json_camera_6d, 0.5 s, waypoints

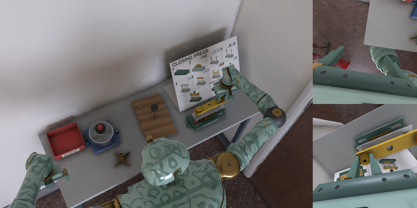R 338 -31 1702, -3 53 85, -94 27 -20, 26. L -425 328 1345, -4 53 85, 91 -34 25, 110. Base. Camera 1559, 3 -53 -85
{"right": {"position": [0.338, -0.031, 1.702], "rotation": [0.332, 0.806, -0.491, -0.943, 0.266, -0.201], "gripper": 0.026}, "left": {"position": [-0.425, 0.328, 1.345], "rotation": [-0.417, -0.780, 0.466, 0.908, -0.336, 0.249], "gripper": 0.110}, "base": [0.000, 0.000, 0.000]}

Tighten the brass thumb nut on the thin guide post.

{"right": {"position": [0.338, -0.031, 1.703], "rotation": [-0.738, 0.560, -0.376, -0.674, -0.638, 0.373], "gripper": 0.000}, "left": {"position": [-0.425, 0.328, 1.346], "rotation": [-0.417, -0.780, 0.467, 0.908, -0.336, 0.249], "gripper": 0.110}, "base": [0.000, 0.000, 0.000]}
